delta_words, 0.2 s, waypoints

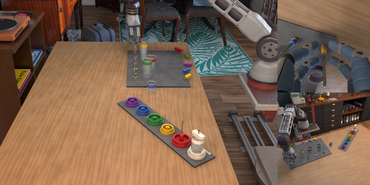R -28 690 1858, -1 100 1, -33 -1 94, 16, tips 18 -16 147, 18 17 147, -18 18 147, -18 -18 147. Base. Camera 772, 1 48 88, 100 -1 0

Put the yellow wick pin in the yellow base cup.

R down 6 close 11t500506500i500494500m500494500r500505500 B500501500
